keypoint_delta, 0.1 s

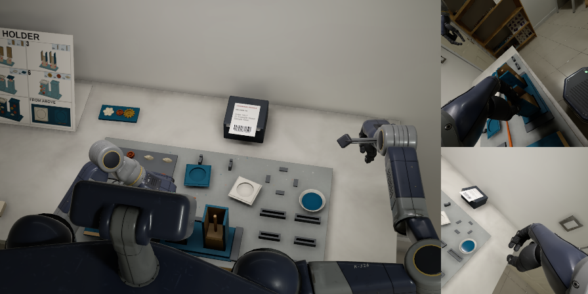R 331 1319 926, 0 100 0, 1 0 100, 13, tips 15 33 125, 24 60 125, 6 61 125, -10 40 66, -21 39 59. L -170 1478 860, 5 100 0, -98 5 19, 0, tips 15 -40 124, 23 -55 125, 9 -55 126, -10 -41 58, -20 -38 54. Base. Camera 1621, -1 81 58, 100 2 0

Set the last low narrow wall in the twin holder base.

R500500500t500500500i500500500m500500500r500500500l501500499 L499503501504501500496501501t503472487i497513495m496514492r500500499l501500500 B500500500
